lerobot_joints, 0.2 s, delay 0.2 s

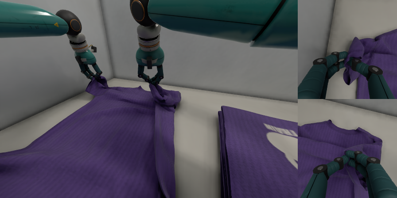R joints 80 11 -55 70 39 -87 148, 586 73 119, 47 2 -88, 12 -99 4, 0, tips 0 -5 143, 12 5 145, -12 7 146. L joints 66 52 -43 62 -122 77 -76, 653 385 95, 34 10 -93, -6 -99 -13, 0, tips 0 5 142, 12 -7 145, -12 -6 144. Torso joints 480. Base. Head 10 30. Camera 197 15 259, 85 15 -50, 17 -99 0
{"right_j1.pos": 80.2, "right_j2.pos": 11.1, "right_j3.pos": -54.9, "right_j4.pos": 69.5, "right_j5.pos": 38.9, "right_j6.pos": -87.1, "right_j7.pos": 148.1, "right_grip.pos": 0, "right_thumb_x.pos": 0.0, "right_thumb_y.pos": -4.6, "right_thumb_z.pos": 143.1, "right_index_x.pos": 11.5, "right_index_y.pos": 4.8, "right_index_z.pos": 145.1, "right_middle_x.pos": -11.5, "right_middle_y.pos": 6.6, "right_middle_z.pos": 145.7, "left_j1.pos": 65.7, "left_j2.pos": 51.6, "left_j3.pos": -42.8, "left_j4.pos": 62.0, "left_j5.pos": -122.0, "left_j6.pos": 76.6, "left_j7.pos": -76.2, "left_grip.pos": 0, "left_thumb_x.pos": 0.0, "left_thumb_y.pos": 5.2, "left_thumb_z.pos": 142.2, "left_index_x.pos": 11.5, "left_index_y.pos": -6.8, "left_index_z.pos": 144.7, "left_middle_x.pos": -11.5, "left_middle_y.pos": -5.9, "left_middle_z.pos": 144.2, "t1.pos": 480.2, "forward.pos": 0.0, "left.pos": 0.0, "turn_left.pos": 0.0, "pan.pos": 9.9, "tilt.pos": 30.1}

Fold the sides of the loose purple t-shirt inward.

{"right_j1.pos": 80.5, "right_j2.pos": 7.2, "right_j3.pos": -56.0, "right_j4.pos": 63.6, "right_j5.pos": 37.2, "right_j6.pos": -83.1, "right_j7.pos": 147.1, "right_grip.pos": 0, "right_thumb_x.pos": 0.0, "right_thumb_y.pos": 5.5, "right_thumb_z.pos": 138.0, "right_index_x.pos": 11.5, "right_index_y.pos": -3.4, "right_index_z.pos": 141.0, "right_middle_x.pos": -11.5, "right_middle_y.pos": -2.8, "right_middle_z.pos": 141.4, "left_j1.pos": 65.8, "left_j2.pos": 51.7, "left_j3.pos": -42.7, "left_j4.pos": 62.1, "left_j5.pos": -121.9, "left_j6.pos": 76.7, "left_j7.pos": -76.3, "left_grip.pos": 0, "left_thumb_x.pos": 0.0, "left_thumb_y.pos": -17.6, "left_thumb_z.pos": 128.0, "left_index_x.pos": 11.5, "left_index_y.pos": 13.1, "left_index_z.pos": 134.3, "left_middle_x.pos": -11.5, "left_middle_y.pos": 13.1, "left_middle_z.pos": 134.1, "t1.pos": 479.7, "forward.pos": -0.2, "left.pos": 0.0, "turn_left.pos": 0.0, "pan.pos": 9.9, "tilt.pos": 30.0}
